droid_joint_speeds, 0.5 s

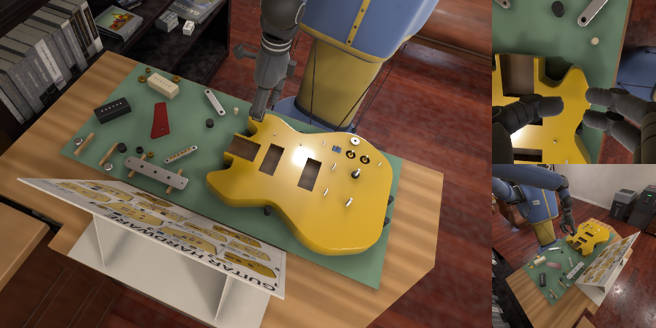R joints 127 18 -115 114 -64 26 -10, 656 13 107, 1 0 -100, -97 -23 -1, 24, tips 0 -24 158, 15 22 161, -15 22 160. Torso joints 549. Base. Camera 1154 244 716, -47 -24 -85, -56 82 8

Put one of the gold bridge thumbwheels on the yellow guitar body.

[0.16, 0.39, -0.26, 0.19, 0.02, -0.02, -1.15, 0.84, 0.000, 0.000, 0.000, 0.000, 0.000, 0.000, 0.000, 0.000, 0.000, -0.001, 0.000, 0.000, 0.000]
